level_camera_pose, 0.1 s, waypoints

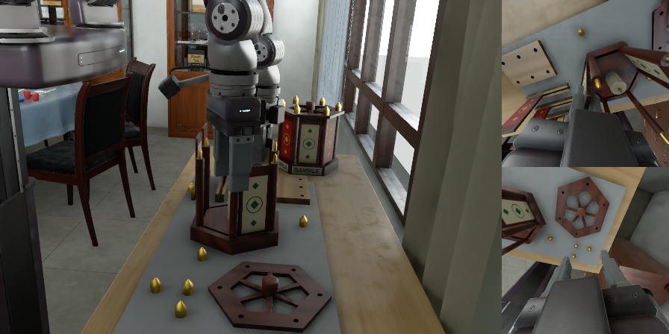R -19 237 648, 1 100 0, 37 0 -93, 58. L 35 306 977, 0 100 0, -55 1 -84, 9. Base. Camera 471, 1 32 95, 100 -4 0
R495559412501600500537500407058 L509576494500600500445501416009 B500500500

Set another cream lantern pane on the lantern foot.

L508577493502600503445503417000 B501500501
